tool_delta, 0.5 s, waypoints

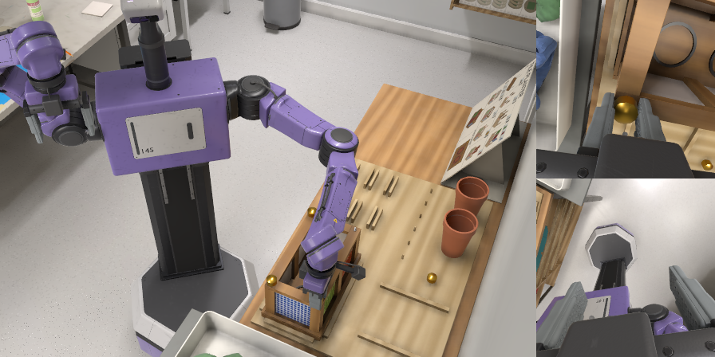R -432 853 974, 0 100 0, -98 0 -21, 94. L 102 1286 846, 0 100 0, 40 0 92, 26. Base. Camera 1454, -1 72 70, 100 1 0

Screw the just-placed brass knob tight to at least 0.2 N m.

R500500500 L500500500500500610474 B500500500
